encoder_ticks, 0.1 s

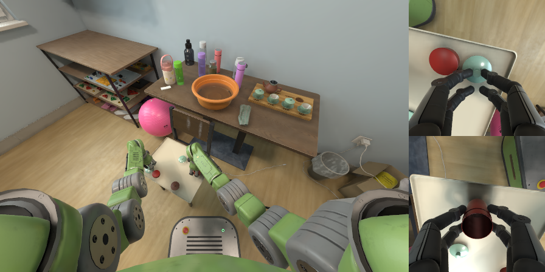R joints -33 12 28 38 152 93 25, 471 51 505, 0 0 -100, -94 34 0, 37, tips 18 -26 147, 18 27 147, -18 27 147, -18 -26 147. L joints 23 18 21 34 155 86 24, 511 383 482, 0 0 -100, 31 95 0, 12, tips 18 13 147, 18 -15 147, -18 -12 146, -18 13 146. Torso joints 540. Base. Head 0 53. Camera 107 1 1378, 60 0 -80, 0 -100 0
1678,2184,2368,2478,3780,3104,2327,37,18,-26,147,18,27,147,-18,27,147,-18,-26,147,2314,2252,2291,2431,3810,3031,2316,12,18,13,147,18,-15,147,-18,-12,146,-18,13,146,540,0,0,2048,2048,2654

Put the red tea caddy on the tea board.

1678,2185,2368,2477,3780,3104,2328,21,18,-18,144,18,14,143,-18,14,143,-18,-14,143,2313,2253,2290,2430,3811,3030,2317,0,18,5,143,18,-3,142,-18,-2,142,-18,4,142,540,0,0,2048,2047,2654
